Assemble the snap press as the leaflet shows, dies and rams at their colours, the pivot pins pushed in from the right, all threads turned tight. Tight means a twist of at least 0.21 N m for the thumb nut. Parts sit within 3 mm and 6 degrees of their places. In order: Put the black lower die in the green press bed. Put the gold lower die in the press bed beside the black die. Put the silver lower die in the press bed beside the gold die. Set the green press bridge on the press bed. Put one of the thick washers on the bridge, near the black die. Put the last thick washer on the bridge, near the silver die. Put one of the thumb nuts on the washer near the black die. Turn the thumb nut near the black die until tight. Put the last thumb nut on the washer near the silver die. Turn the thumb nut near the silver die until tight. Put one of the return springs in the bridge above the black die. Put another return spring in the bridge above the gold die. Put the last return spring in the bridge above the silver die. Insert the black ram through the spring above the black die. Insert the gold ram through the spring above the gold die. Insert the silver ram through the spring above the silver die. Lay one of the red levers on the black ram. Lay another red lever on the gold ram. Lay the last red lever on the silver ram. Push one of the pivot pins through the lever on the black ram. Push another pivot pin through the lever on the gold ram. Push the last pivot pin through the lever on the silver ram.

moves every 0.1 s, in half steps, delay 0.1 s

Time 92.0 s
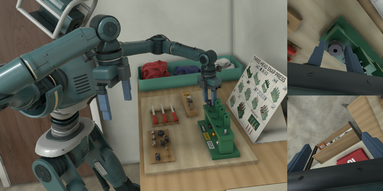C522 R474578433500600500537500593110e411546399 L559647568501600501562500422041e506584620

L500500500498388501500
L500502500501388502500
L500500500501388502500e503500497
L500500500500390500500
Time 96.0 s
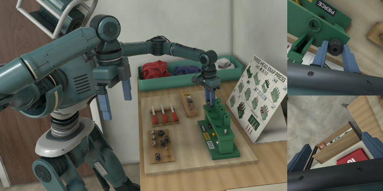C522 R474578433500600500537500593110e411546399 L559647568500600501485499599031e506585620

L498498501500610500500e499492503
L499498503500610500500
L499498503500610500500
L499498503500610500500
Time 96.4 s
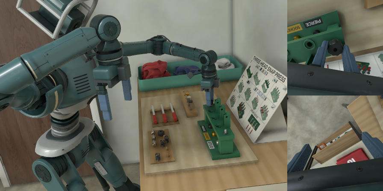C522 R474578433500600500537500593110e411546399 L559647568500600501561499579031e506584620

L499498503500612500500e499494503
L499498503500610500500
L500498504500610500500
L500498504500612500500
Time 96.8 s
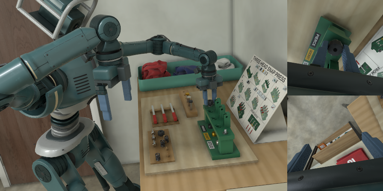C522 R474579433500600500537500593110e411546399 L559647568500600501598499519031e506584620

L500498504500610500500e499492503
L502498504500610500500
L502498504500612500500
L502498504500610500500
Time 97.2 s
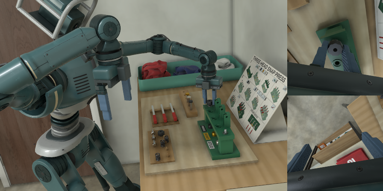C522 R474578433500600500537500593110e411546399 L558647568500600501581500441031e506583620

L502498504500610500500
L502498504500612500500e499490503
L502498504499612498500
L503498503499612498500
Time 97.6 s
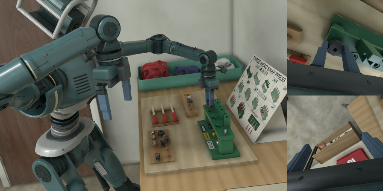C522 R474579433500600500537500593110e411546399 L558647568500600501513501401031e506583620

L503498503499610498500
L503498501499586498500
L503498501499544498500
hold
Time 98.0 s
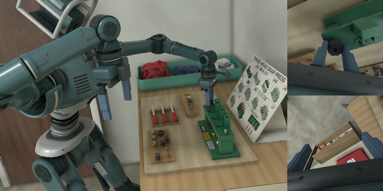C522 R474578433500600500537500593110e411546399 L558647568500600501447501415031e506583620

hold
L503498501499498498510
hold
hold
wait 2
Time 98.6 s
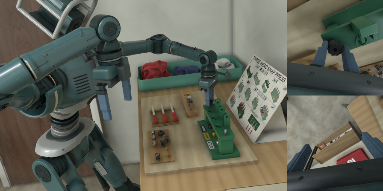C522 R474578433500600500537500593110e411546399 L558647568500600501446501416031e506583620

hold
L500498500500500500500
hold
L500500500500492500500
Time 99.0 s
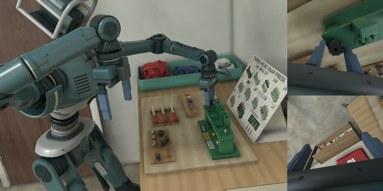C522 R474578433500600500537500593110e411546399 L559647568500600501446501416041e506583620

L500502500500454500500
L500500500500414500500e500498500
L500500500500394500500
L499500498500388500500
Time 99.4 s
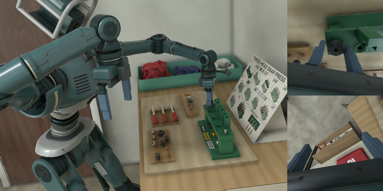C522 R474578433500600500537500593110e411546399 L559647568500600501485501401041e506583620

L500502500500388500500
L500500500500390500500e500500500
L500500500500390500500
L500498500500390500500
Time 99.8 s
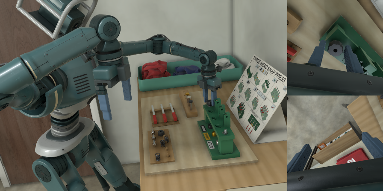C522 R474578433500600500537500593110e411546399 L559647568501600501569500428041e506583620

L500500500500386500500
L500500500500388500500e500500500
L500500500498388501500
L500500500498390501500
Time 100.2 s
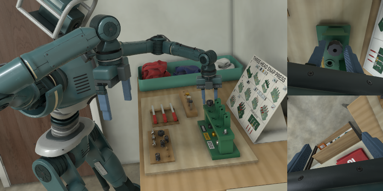C522 R474579433500600500537500593110e410546399 L559647568500600501600499502041e506584620

L500500500500388500500e500500500
L500500500500388500500
L500500500500388500500
L500502500501390502500
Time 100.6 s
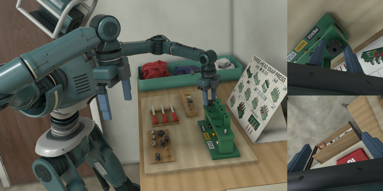C522 R474578433500600500537500593110e410546399 L559647568501600501567499574041e505584620

L500500500498390501500e502498499
L500500500500390500500
L500498500500390500500
L499500498500388500500
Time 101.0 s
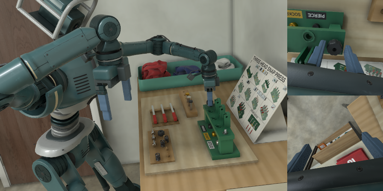C522 R474578433500600500537500593110e411546399 L559647568500600501492499600041e506584620

L500500500500388500500
L500500500500390500500e500498500
L501500502500388500500
L501500502500388500500
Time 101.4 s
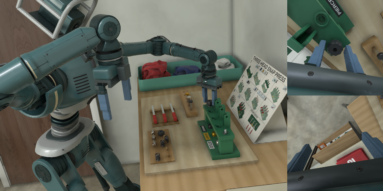C522 R474578433500600500537500593110e411546399 L559647568500600501428499570041e506585620

L500500500500390500500
L500500500500388500500
L500500500500388500500e497498503
L500500500500396500500
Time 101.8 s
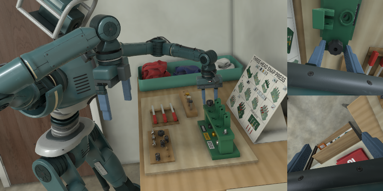C522 R474579433500600500537500593110e411546399 L559647568500600501401500485041e505586620

L500500500500436500500
L500502500500474500500
hold
L500500500499500498460
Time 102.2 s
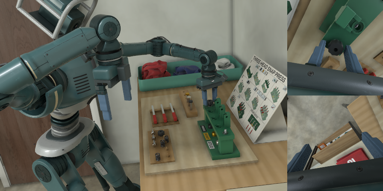C522 R474578433500600500537500593110e411546399 L559647568500600501410500456041e505586620

hold
hold
hold
L502498499500508500500
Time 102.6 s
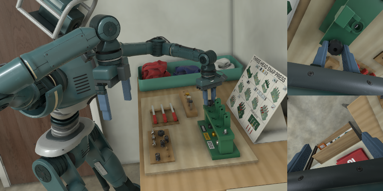C522 R473578433500600500537500593110e411546399 L559647568501600501410501457030e505586620

L502498499500546500500
L502498499500586500500
L502498499500608500500
L500498500500612500500e502494499
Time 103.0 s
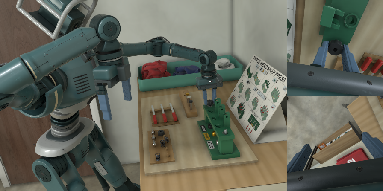C522 R474578433500600500537500593110e411546399 L559647568500600501400500497030e505586620

L500498500500612500500
L500498500500612500500
L500498500500612500500
L500498500500612500500e502494499
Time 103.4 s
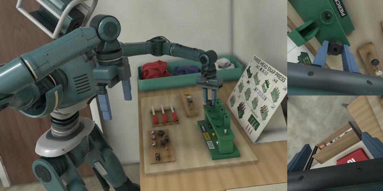C522 R474578433500600500537500593110e411546399 L559647568500600501430500571030e505585620

L498498501500612500500
L498498501499612498500
L498498501499610498500
L498498501500610500500e499492503
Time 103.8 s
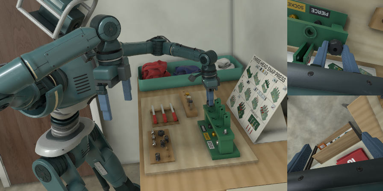C522 R474579433500600500537500593110e411546399 L559647568501600500514499599029e505585620

L499498503500612500500
L499498503502610499500
L499498503502612499500
L499498503502612499500
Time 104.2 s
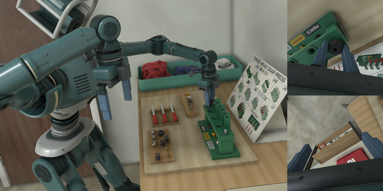C522 R474579433500600500537500593110e410546399 L559647568500600500582499557029e506584620

L500498504502612499500e499492503
L500498504502610499500
L500498504502610499500
L500498504502612499500
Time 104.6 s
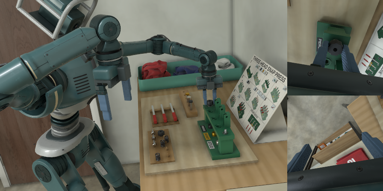C522 R474579433500600500537500593110e410546399 L559647568500600500598500479029e506584620

L502498504502610499500e500496500
L502498504499610498500
L502498504499610498500
L502498504501610497500e501490502
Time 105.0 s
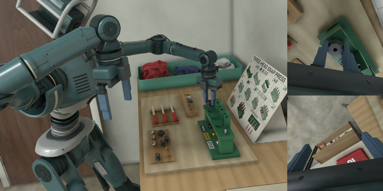C522 R474578433500600500537500593110e411545399 L558647568500600500560500420029e506583620

L502498504501612497500
L502498504500612500500
L503498503500612500500
L503496501499602498500
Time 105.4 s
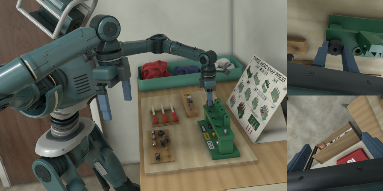C522 R474578433500600500537500593110e411546399 L558647568500600501482501402029e506582620

L503496501499564498500
L503496501499526498500
hold
hold
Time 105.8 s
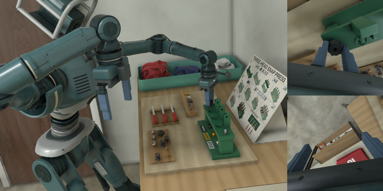C522 R474578433500600500537500593110e411546399 L558647568500600500446500416029e506583620

L503496501502498499512
hold
hold
hold
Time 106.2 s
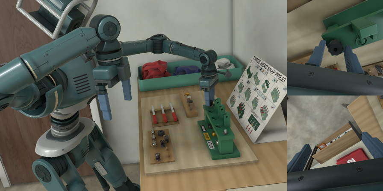C522 R474578433500600500537500593110e411546399 L559646568500600501446501416041e506583620

L498502501500492500500
L498502501500456500500
L500500500500416500500e500498500
L500500500500394500500
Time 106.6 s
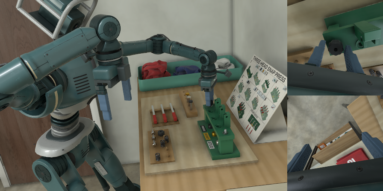C522 R474578433500600500537500593110e411546399 L559647568500600501465501406041e506583620

L500500500500388500500
L500500500500390500500
L500500500500390500500e500500500
L500500500500390500500
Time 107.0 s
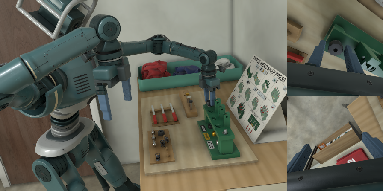C522 R474578433500600500537500593110e411546399 L559647568500600501544501410041e506583620

L500500500500392500500
L500500500500390500500
L500500500500392500500e502496499
L500500500500390500500
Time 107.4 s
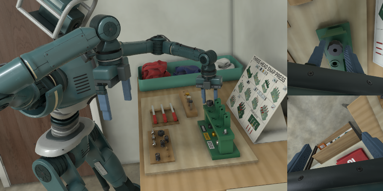C522 R474579433500600500537500593110e410546399 L559647568500600501595500470041e506584620

L500500500500390500500
L500500500500392500500
L500500500500392500500
L500500500500390500500
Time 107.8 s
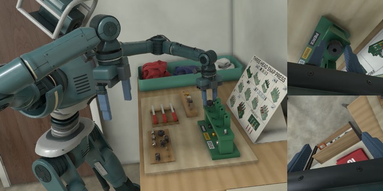C522 R474578433500600500537500593110e411546399 L559647568500600501588499547041e506584620

L500500500498388501500e500500500
L500500500498392501500
L500500500500390500500
L500502500500390500500
